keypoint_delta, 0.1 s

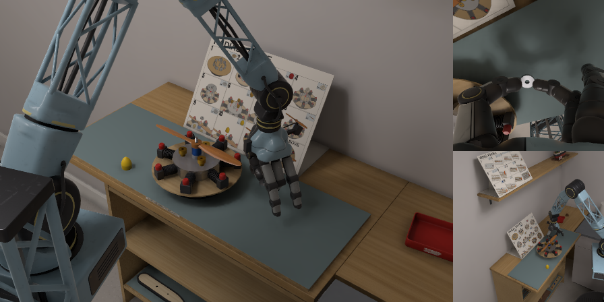R 109 888 1083, 0 100 0, 47 0 -88, 18, tips 0 -24 158, 30 105 171, 0 17 160, -30 105 171. Base. Camera 1844, 1 59 81, 100 -1 0

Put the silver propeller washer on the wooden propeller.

R500500500507501488494501513t500502499i500496502m500495498r500496502
